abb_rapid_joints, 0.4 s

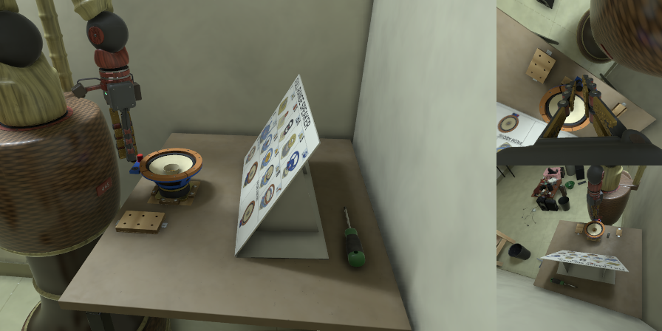R joints 1 -16 43 130 -3 23 -47, 307 -8 127, 0 -2 -100, -75 66 -1, 13. Torso joints 244. Camera 828 -681 539, -26 83 -49, 95 30 -1
MoveAbsJ [1.0,-16.1,43.1,130.3,-2.5,22.6,-47.3], vmax, fine, tool0;
g_MoveTo 13.5;
Set_torso [243.6];

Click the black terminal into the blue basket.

MoveAbsJ [1.2,-15.2,44.1,129.9,-1.9,21.1,-47.8], vmax, fine, tool0;
g_MoveTo 6.5;
